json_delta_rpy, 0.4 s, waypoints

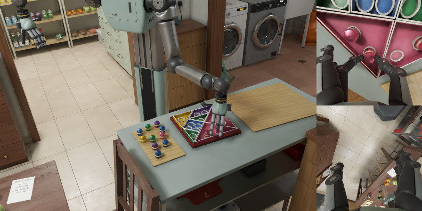R 490 -377 1253, 0 0 -100, 0 100 0, 126, tips 0 -75 145, 23 74 147, 0 74 147, -23 74 147. L 290 656 877, 5 1 -100, -99 -16 -5, 25, tips 0 22 145, 23 -87 141, 0 -20 147, -23 -89 140. Base. Camera 1507 1041 1817, -72 -44 -54, -49 87 -6

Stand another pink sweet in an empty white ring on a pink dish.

{"right": {"position": {"x": 0.2, "y": 0.2, "z": -0.1}, "rotation": {"roll": 0.1, "pitch": 0.0, "yaw": 0.0}, "middle": {"middle_x": 0.0, "middle_y": -0.1, "middle_z": 0.0}, "ring": {"ring_x": 0.0, "ring_y": -0.1, "ring_z": 0.0}}, "left": {"position": {"x": 1.6, "y": 0.1, "z": -1.6}, "rotation": {"roll": 0.0, "pitch": -0.1, "yaw": 0.0}, "grip": 0.08, "thumb": {"thumb_x": 0.0, "thumb_y": -1.0, "thumb_z": 0.0}, "index": {"index_x": 0.0, "index_y": 0.1, "index_z": 0.1}, "middle": {"middle_x": 0.0, "middle_y": 2.0, "middle_z": 0.0}, "ring": {"ring_x": 0.0, "ring_y": -1.0, "ring_z": -1.0}}, "base": {"forward": 0.1, "left": -0.2, "turn_left": 0.0}}
